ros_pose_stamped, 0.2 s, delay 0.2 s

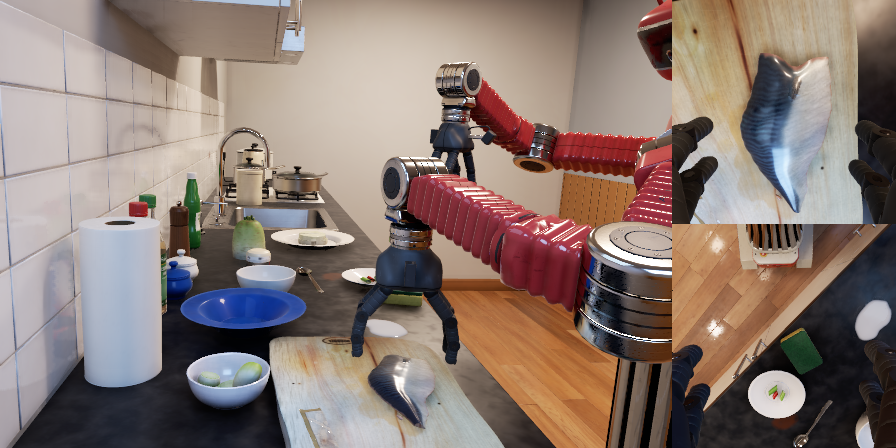R 469 45 251, 0 0 -100, 0 100 0, 126, tips 18 -74 147, 18 74 147, -18 74 147, -18 -74 147. L 319 465 75, 0 0 -100, -84 -54 0, 115, tips 18 65 147, 18 -65 146, -18 -65 146, -18 65 146. Camera -48 1118 382, 60 -78 -18, -79 -61 4
right_pose: {position: {x: 0.4688, y: 0.0451, z: 0.2508}, orientation: {x: 0.000, y: -1.000, z: 0.000, w: 0.001}}
right_gripper: {position: 0.1261}
right_thumb: {thumb_x: 0.0184, thumb_y: -0.0738, thumb_z: 0.1467}
right_index: {index_x: 0.0184, index_y: 0.0736, index_z: 0.1467}
right_middle: {middle_x: -0.0184, middle_y: 0.0736, middle_z: 0.1467}
right_ring: {ring_x: -0.0184, ring_y: -0.0736, ring_z: 0.1467}
left_pose: {position: {x: 0.3192, y: 0.4646, z: 0.0747}, orientation: {x: 0.877, y: -0.480, z: -0.001, w: 0.001}}
left_gripper: {position: 0.1145}
left_thumb: {thumb_x: 0.0184, thumb_y: 0.0652, thumb_z: 0.1467}
left_index: {index_x: 0.0184, index_y: -0.0653, index_z: 0.1465}
left_middle: {middle_x: -0.0184, middle_y: -0.0653, middle_z: 0.1465}
left_ring: {ring_x: -0.0184, ring_y: 0.0653, ring_z: 0.1465}

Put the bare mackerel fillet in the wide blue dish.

right_pose: {position: {x: 0.4692, y: 0.0450, z: 0.2507}, orientation: {x: 0.000, y: -1.000, z: 0.000, w: 0.000}}
left_pose: {position: {x: 0.3155, y: 0.4696, z: 0.0335}, orientation: {x: 0.877, y: -0.481, z: -0.003, w: -0.001}}
left_gripper: {position: 0.1141}
left_thumb: {thumb_x: 0.0184, thumb_y: 0.0651, thumb_z: 0.1468}
left_index: {index_x: 0.0184, index_y: -0.0653, index_z: 0.1471}
left_middle: {middle_x: -0.0184, middle_y: -0.0653, middle_z: 0.1471}
left_ring: {ring_x: -0.0184, ring_y: 0.0653, ring_z: 0.1471}
